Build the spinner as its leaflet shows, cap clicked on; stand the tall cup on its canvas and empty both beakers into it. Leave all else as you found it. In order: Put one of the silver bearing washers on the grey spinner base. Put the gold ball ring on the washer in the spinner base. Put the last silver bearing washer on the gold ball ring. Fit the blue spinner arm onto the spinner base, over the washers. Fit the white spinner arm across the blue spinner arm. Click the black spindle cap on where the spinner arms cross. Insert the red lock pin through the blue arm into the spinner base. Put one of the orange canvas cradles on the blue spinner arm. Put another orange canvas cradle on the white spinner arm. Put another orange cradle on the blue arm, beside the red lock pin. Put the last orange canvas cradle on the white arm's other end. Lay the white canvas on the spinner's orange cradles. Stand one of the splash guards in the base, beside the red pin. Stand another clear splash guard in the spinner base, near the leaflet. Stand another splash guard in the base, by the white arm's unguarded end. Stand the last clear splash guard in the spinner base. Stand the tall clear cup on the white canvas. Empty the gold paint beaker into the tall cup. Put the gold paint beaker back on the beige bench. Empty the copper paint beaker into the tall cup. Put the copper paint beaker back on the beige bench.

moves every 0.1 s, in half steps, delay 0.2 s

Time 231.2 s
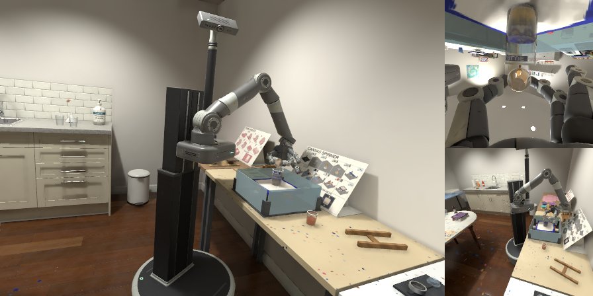C511 R582573565467529410594500465035t500469675i530600674m500528678r470594676e550473608

hold
hold
hold
hold
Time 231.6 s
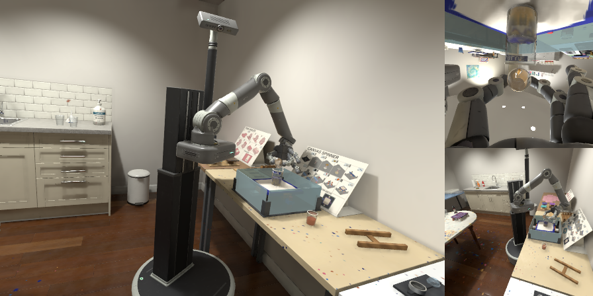C511 R582573565467529410594500465035t500469675i530600674m500528678r470594676e550473608

hold
hold
hold
hold
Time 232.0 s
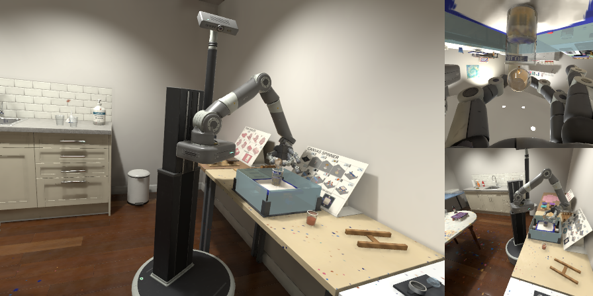C511 R582573565467529410594500465035t500469675i530600674m500528678r470594676e550473608

hold
hold
hold
hold
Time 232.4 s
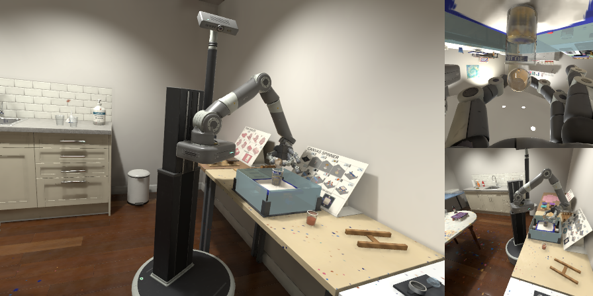C511 R582573565467529410594500465035t500469675i530600674m500528678r470594676e550473608

hold
hold
hold
hold
